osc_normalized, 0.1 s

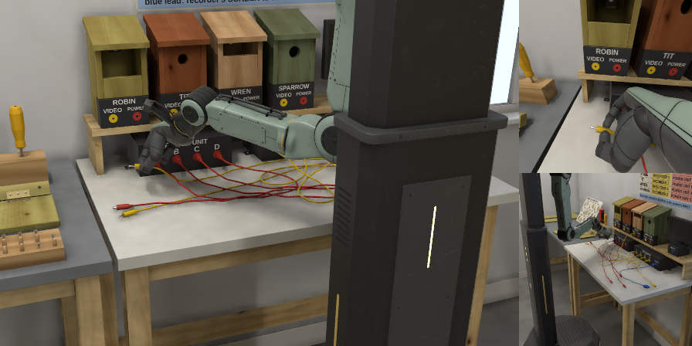R 521 316 56, 12 50 -85, 97 -24 0, 0, tips 23 41 129, 25 66 131, 8 54 76, -13 51 68. Base. Camera -967 624 630, 86 -35 -36, -38 -93 1

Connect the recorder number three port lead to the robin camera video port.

[0.001, -0.001, 0.021, -0.006, 0.003, -0.028, 1.00, 0.000, 0.000, 0.000, 0.000, 0.000, 0.000, 0.000, 0.000, 0.000, 0.000, 0.000, 0.000, 0.000, 0.000, 0.000]
